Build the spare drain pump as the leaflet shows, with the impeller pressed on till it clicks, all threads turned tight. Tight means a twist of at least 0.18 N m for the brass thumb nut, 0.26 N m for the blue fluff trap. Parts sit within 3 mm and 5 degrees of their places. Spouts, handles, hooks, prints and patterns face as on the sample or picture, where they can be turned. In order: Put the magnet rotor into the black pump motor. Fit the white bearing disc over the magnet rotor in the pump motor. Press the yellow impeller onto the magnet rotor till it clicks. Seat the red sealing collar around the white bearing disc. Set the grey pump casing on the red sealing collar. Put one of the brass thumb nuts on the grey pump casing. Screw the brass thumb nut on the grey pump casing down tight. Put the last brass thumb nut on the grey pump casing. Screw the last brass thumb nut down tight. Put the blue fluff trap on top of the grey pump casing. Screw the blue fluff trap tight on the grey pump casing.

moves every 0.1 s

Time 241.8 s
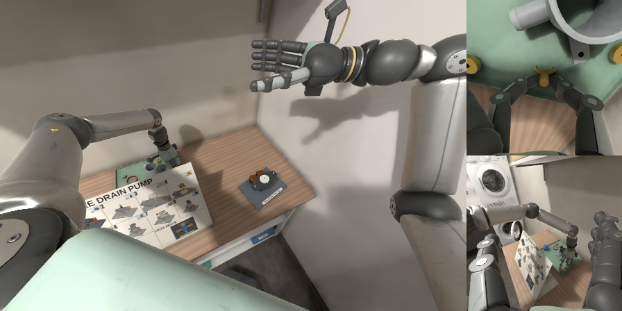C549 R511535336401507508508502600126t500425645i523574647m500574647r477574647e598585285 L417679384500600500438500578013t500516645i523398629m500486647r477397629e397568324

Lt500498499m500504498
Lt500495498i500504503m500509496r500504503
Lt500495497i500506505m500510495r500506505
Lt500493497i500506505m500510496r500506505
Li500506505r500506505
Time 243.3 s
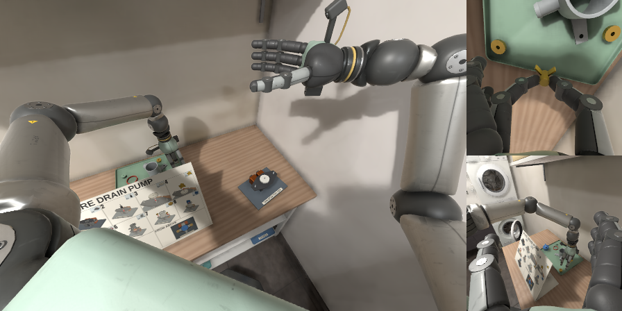C549 R511535336401507508508502600126t500425645i523574647m500574647r477574647e598585285 L425663382499600500442499581009t500514645i523418643m500487647r477418643e394560323

L558485485499510500500
L558488485500510500500
L558488485500511500500
L556489484500511500500e530496517
L558490484499510500500e536491517
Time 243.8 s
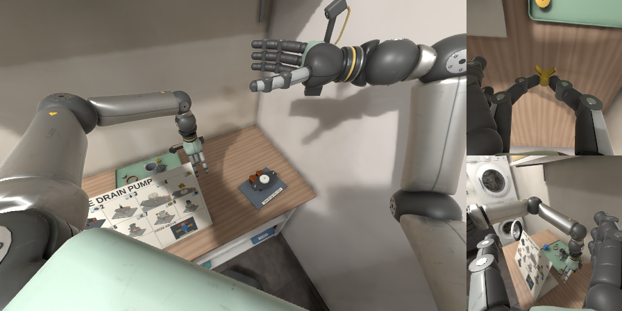C549 R511535336401507508508502600126t500425645i523574647m500574647r477574647e598585285 L456656375499600500459500591009t500514645i523418643m500487647r477418643e405558330

L558491484499510500500e542483519
L559492484500511499500e543483518
L557492484500511500500e543491514
L559491485500510500500e547496512
L557495483500510500500e550491509
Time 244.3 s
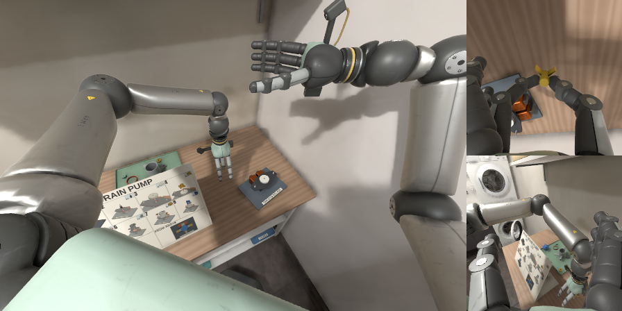C549 R511535336401507508508502600126t500425645i523574647m500574647r477574647e598586285 L484653368499600500476500597009t500514645i523418643m500487647r477418643e427552338

L558494484500510499500e553490505
L557494485500511500500
L557496485500511500500
L556496485500510499500
L549500485500509499500
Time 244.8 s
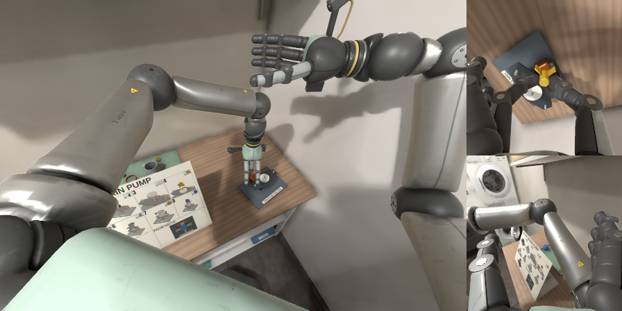C549 R511533336401507508508502600126t500425645i523574647m500574647r477574647e597584285 L516648361499600499495501600009t500514645i523418643m500487647r477418643e454547339

L541503488500507500500
L532508491500506500500
L521510494500504499500
L513509496501503499500
L507505497
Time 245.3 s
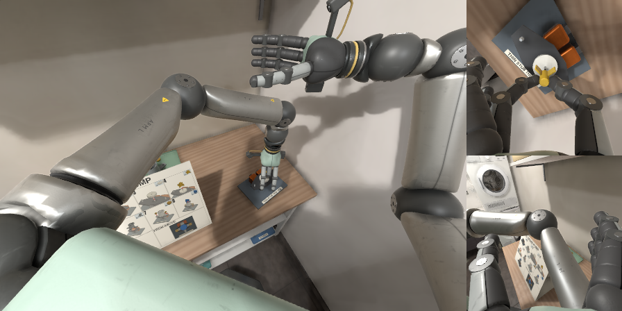C549 R511533336401507508508502600126t500425645i523574647m500574647r477574647e597584285 L534653356500600499507501600009t500514645i523418643m500487647r477418643e470551336

hold
hold
hold
hold
hold
L497499500
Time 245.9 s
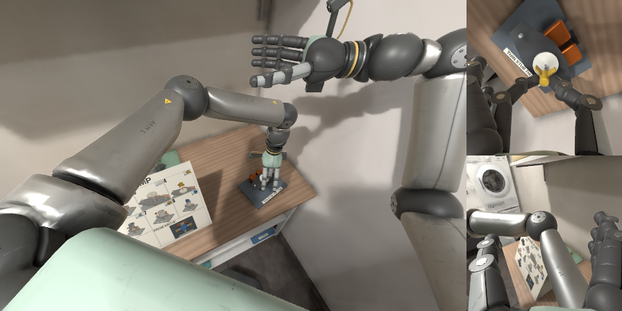C549 R511533336401507508508502600126t500425645i523574647m500574647r477574647e597584285 L535653356500600500508500600009t500514645i523418643m500487647r477418643e471551336

hold
hold
hold
L498504499
L497509500
L497510500
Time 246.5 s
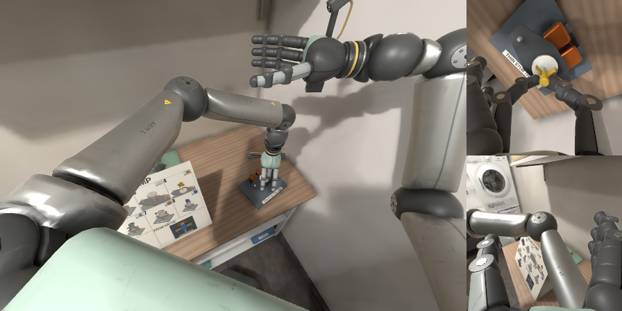C549 R511533336401507508508502600126t500425645i523574647m500574647r477574647e597584286 L535654356500600500508500600009t500514645i523418643m500487647r477418643e470553336

L499507499
L499503499
hold
hold
hold
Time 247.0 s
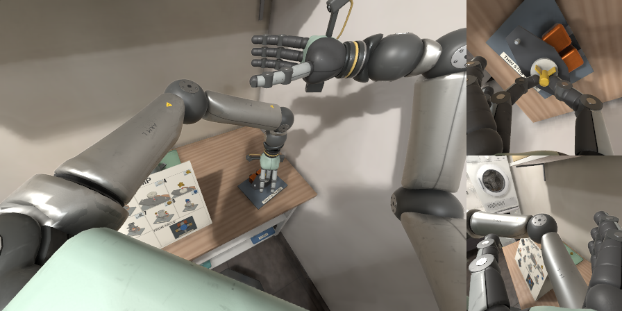C549 R511533336401507508508502600126t500425645i523574647m500574647r477574647e597584285 L534657356500600500508500600009t500514645i523418643m500487647r477418643e470554336

Lt500486494i500497499m500521490r500497499
L500500499t500476488i500496498m500535479
L500504499t500468480i500499500m500546466r500499500
L499508499t500470482i500504502m500543469r500504502
L499510499t500476487i500507503m500536477r500506503
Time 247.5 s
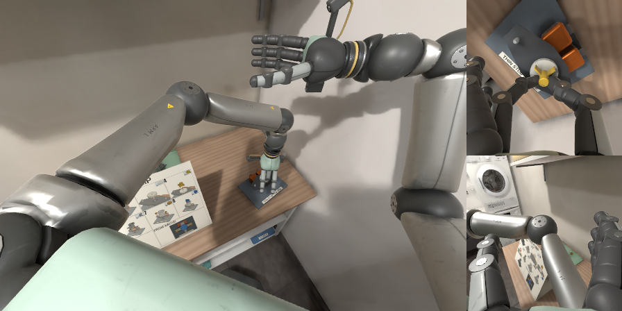C549 R511533336401507508508501600126t500425645i523574647m500574647r477574647e597584286 L535659356500600500508500600006t500512644i523418643m500488646r477417643e471555336

L498513499t500480490i500507503m500532482
L497516499t500477487m500537477r500504502
L497518499t500474485m500540473r500503501
L497518499t500471483m500544469
Lt500470482m500545468
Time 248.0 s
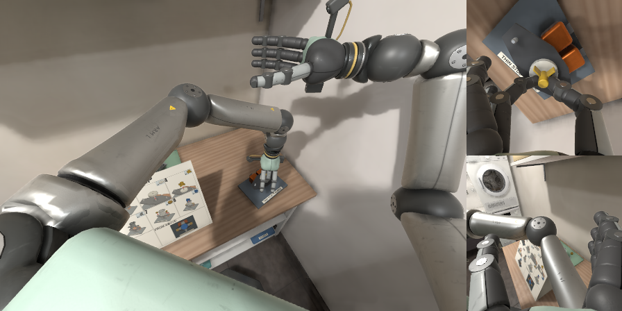C549 R511533337401507508508501600126t500425645i523574647m500574647r477574647e598584287 L535660358501600500508500600006t500511643i523423645m500488645r477423645e472556337

L497517498i500499500
hold
L497516498
L497509498
L497503498
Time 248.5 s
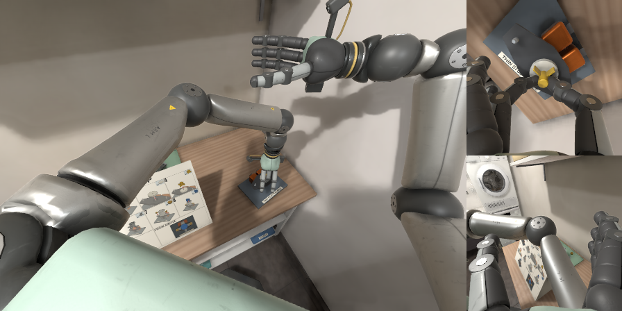C549 R511533337401507508508502600126t500425645i523574647m500574647r477574647e598584287 L535659357500600500508500600006t500511643i523422645m500488645r477423645e472556336

L497502498
hold
hold
hold
hold
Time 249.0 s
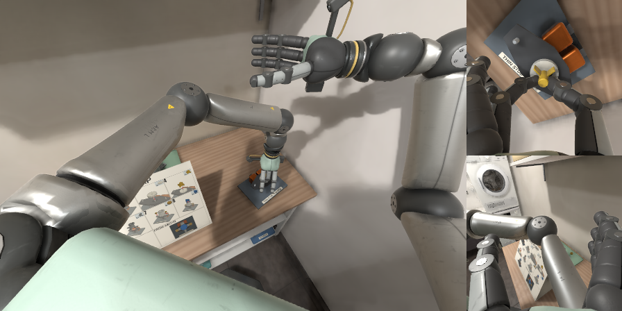C549 R511533336401507508508502600126t500425645i523574647m500574647r477574647e597584286 L535659356500600500508500600006t500511643i523422645m500488645r477423645e471555336

Lt500478489m500541475r500499500
Lt500490498i500494497m500527488r500493497
Lt500518508i500486492m500490506r500486493
Lt500547507i500486492m500458507r500482489
Lt500556501i500487491m500441501r500483488
Li500488491m500456499
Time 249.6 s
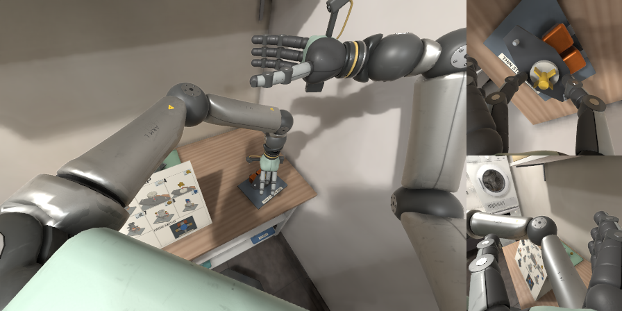C549 R511533336401507508508502600126t500425645i523574647m500574647r477574647e597584286 L534660356500600500508500600072t500546652i523408637m500456653r477405636e471556335

Lt500528493i500490493m500470493r500492493
Lt500516495
Li500497497
L499496499t500502498i500499499m500500499
L499488500t500496499m500505500
